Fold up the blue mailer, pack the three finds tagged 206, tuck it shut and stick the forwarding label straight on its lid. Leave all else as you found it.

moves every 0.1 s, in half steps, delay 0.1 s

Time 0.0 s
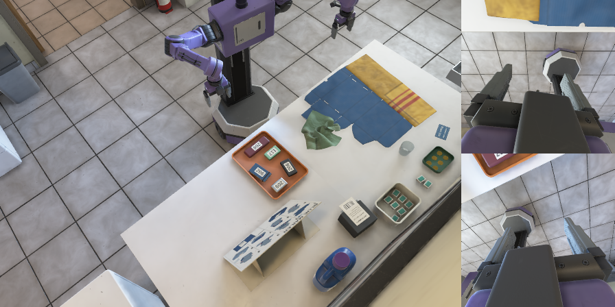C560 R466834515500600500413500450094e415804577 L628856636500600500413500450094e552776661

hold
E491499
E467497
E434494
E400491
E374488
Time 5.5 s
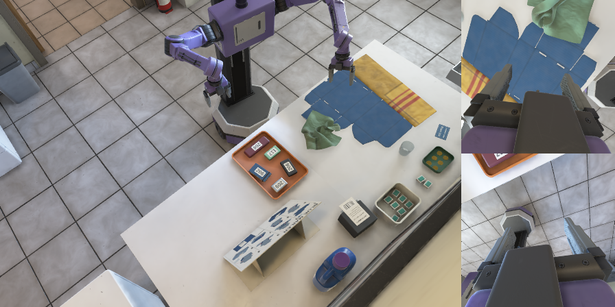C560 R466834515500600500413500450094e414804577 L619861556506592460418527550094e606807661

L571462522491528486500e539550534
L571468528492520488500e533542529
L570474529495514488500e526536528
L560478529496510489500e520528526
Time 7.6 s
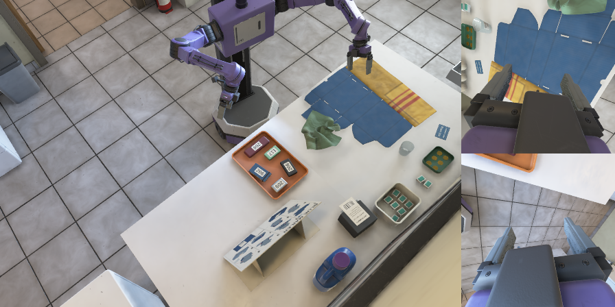C560 R472846505471591469467460414094e421806573 L640852564509588453434541563094e617820670

R673554473467318623500e558526471
R716558514465310634500e562532469
R751566568458306639500e563538470
R768576634448306638500e562544472
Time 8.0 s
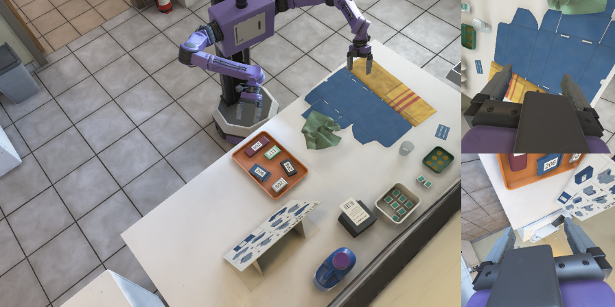C560 R503857500484554417590473465094e431810568 L640852564509588453434541563094e617820670

R766582701436310628500e559548475
R740582758425316613500e557550478
R697576800418326593500e551552481
R644564818417340571500e546550484
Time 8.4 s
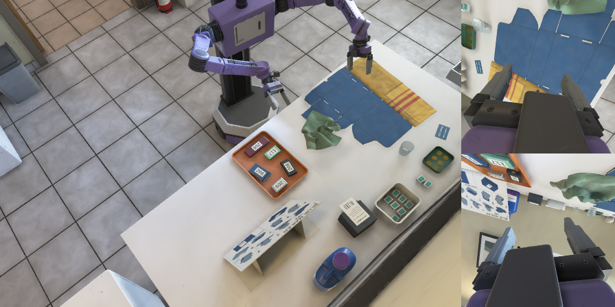C560 R548871534552533421561550561094e443817563 L640852564509588453434541563094e617820670

R593548813419356546500e539546489
R550530786428376527500e532544491
R519518743440398514500e522540493 L500500500
R501508687455424503500e518532495
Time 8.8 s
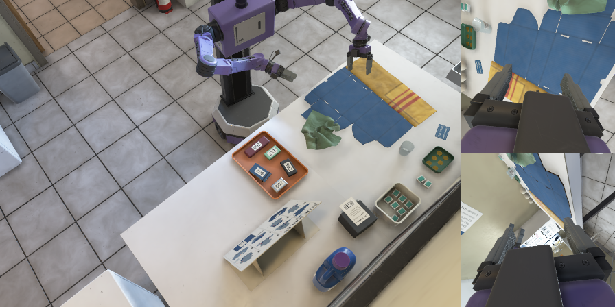C560 R564879587591527470490587548094e451825561 L640852564509588453434541563094e617820670

R493504624470448498500e508522497
R493500566486472498500e504510498
hold
hold
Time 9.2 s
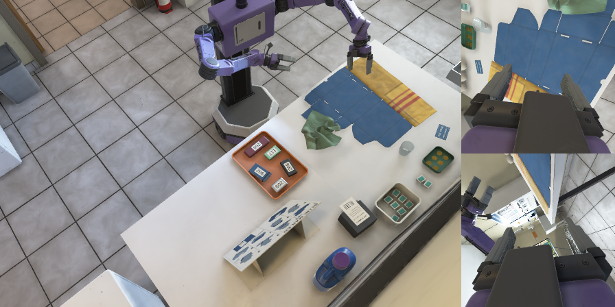C560 R563880607597524493478594527094e454829561 L640852564509588453434541563094e617820670

R500500500500500500500
hold
R500500500500500500487 L500500500500500500478
R506514508495500496500 L503536497
R515536519489500491482 L508588494500500500460
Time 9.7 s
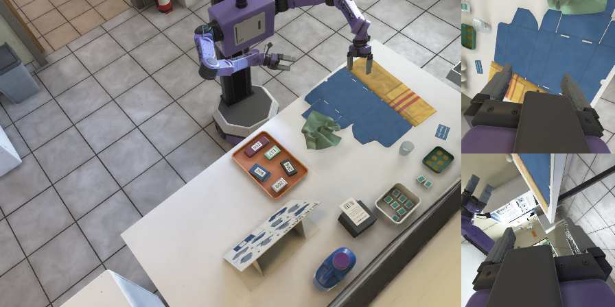C560 R563880608597524494478594526085e454829561 L640852564509588453434541563094e617820670

R522554530485500487500 L514634491500498500478e514552502
R526562534483500486487 L516652488500498500477
R525562535483500486500 L516654488
R522562535482500487487 L512652489
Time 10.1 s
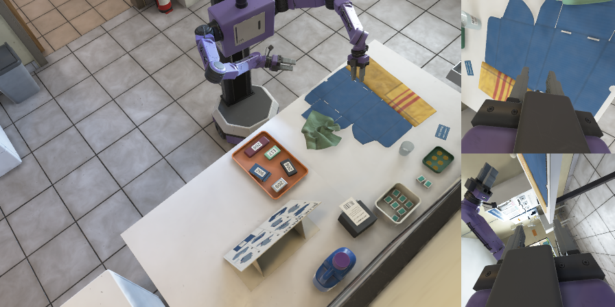C560 R566887612598517492484597519054e462838561 L642871562509588453434541563031e619827670

R522560535481500486500 L507640492e502554489
R522560535481500486487 L504624495e501552490
R525560535482498484500 L503594500
R524560537483498486500 L502564501
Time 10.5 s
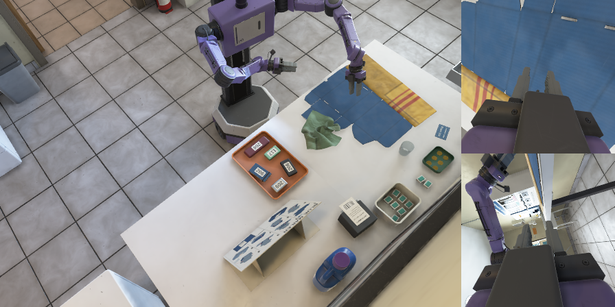C560 R570898618599508490493599508028e473850565 L643896561509588453434541563031e619836668

R516546527488500489500 L500532500
R507526517 L497514500
L497510500500500500500
R503502497500500500500
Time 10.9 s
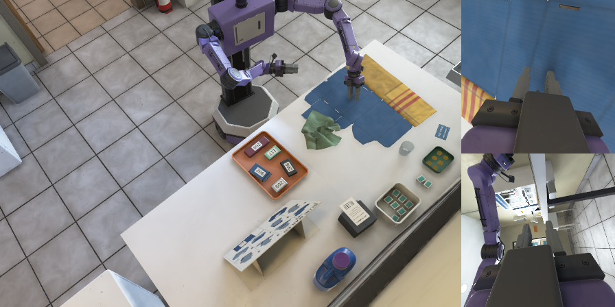C560 R574906623600500491500600500028e479860570 L644903561509587452434541562030e619839667

L498510499
hold
hold
hold
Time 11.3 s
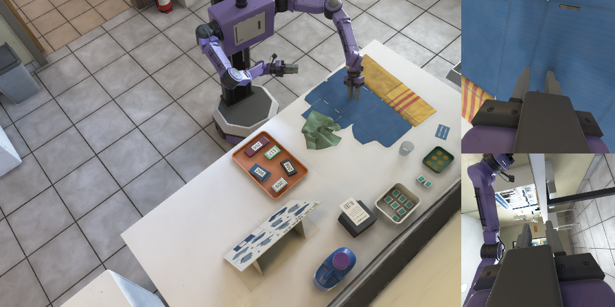C560 R574906623600500491500600500028e479861571 L644903561510587452434542562030e619839667

hold
hold
R503502497
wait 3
L492510506
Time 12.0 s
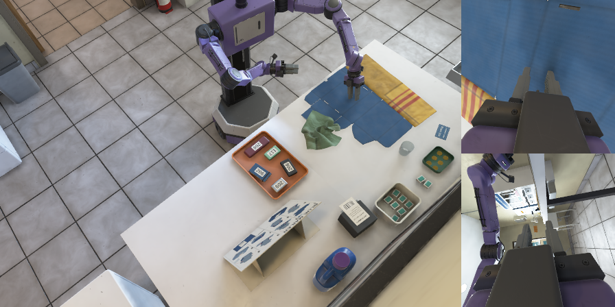C560 R574907623600500490500600500028e479861571 L644903561510587452434541562030e619839667

L483510517
L470510535
L457510552
L445510569
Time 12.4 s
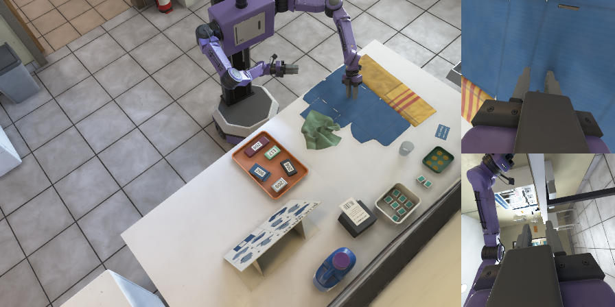C560 R574907622600500490500600500028e479861571 L641903564510587452434542562030e620838670

L436510579e517492581
L431512585e514502584
L431512585
L436512579
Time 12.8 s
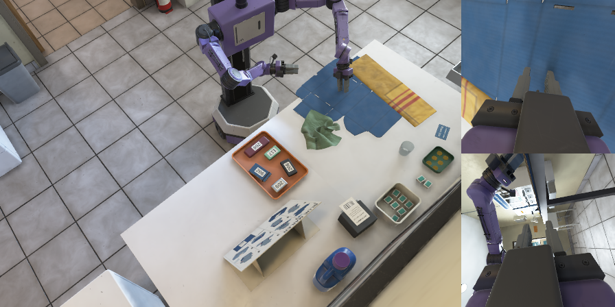C560 R574907622600500491500600500028e479861571 L630903577510587451434542562030e623836683

L442512569
L455510554
L467512538
L483510522
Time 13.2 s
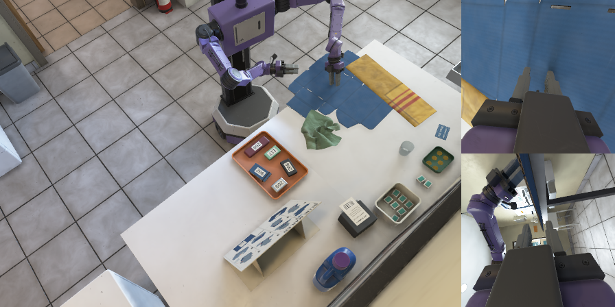C560 R574907623600500491500600500028e479861571 L621903588510587451434542562030e623837695

hold
hold
L497510503
hold
R503500497500498500500
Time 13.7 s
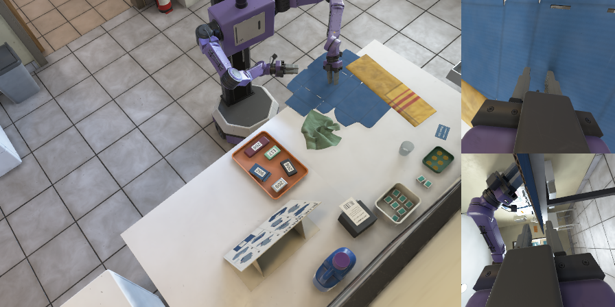C560 R574907623600500491500600500028e479861571 L620903589510587452434542562030e623837697

R516502482500492500500
R535504467500486500500
R553504467500486500500
R565502477e521492510
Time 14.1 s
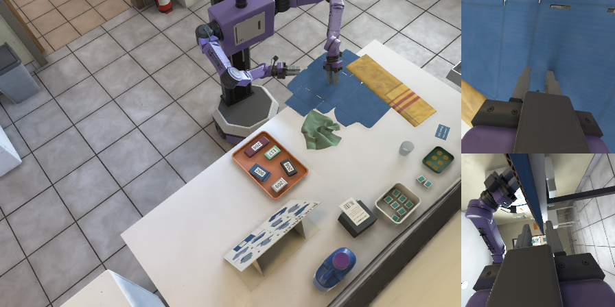C560 R577907619600499496501600500028e479858570 L619903589510587452434542562030e623837697

R572500491
R569500497499498502497
R548500500
R524500500500500500475
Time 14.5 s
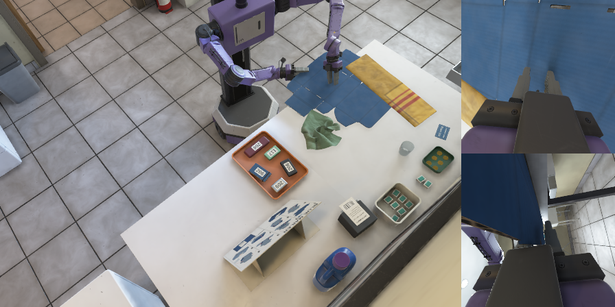C560 R588907617600499498501600500025e483858572 L619903589510587452434542562030e623837697

hold
hold
R507500498502498501500
hold
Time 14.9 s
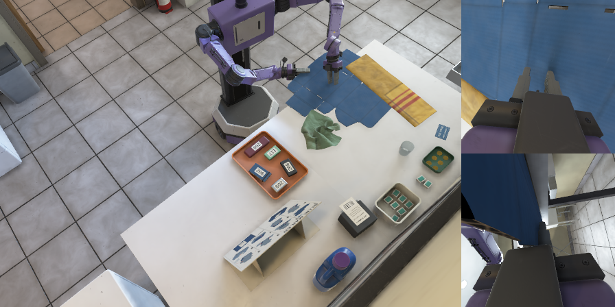C560 R590907618600499498501600499007e485858574 L620903589510587452434542562030e623837697

hold
L496502502
L488464505503500505500
L474420509505498510500
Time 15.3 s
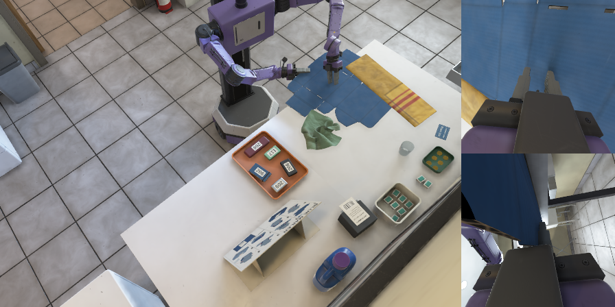C560 R590907618600500498500600500007e485858574 L620903590510587452434542562030e623837697

L449392516511496515500
L419390525516494522500
L399396531522494527500e496468489
L392400533522494530500e495464485
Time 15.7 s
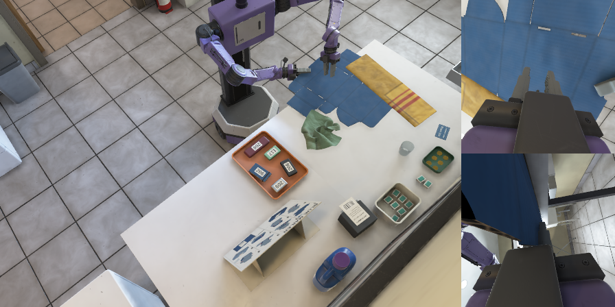C560 R591907617600500499500600500007e485857574 L610886593503591458429531563031e623832698

L393402534523494528500e493460481
L392402536522494530500
L390400534523494528500
L390400534522494530500
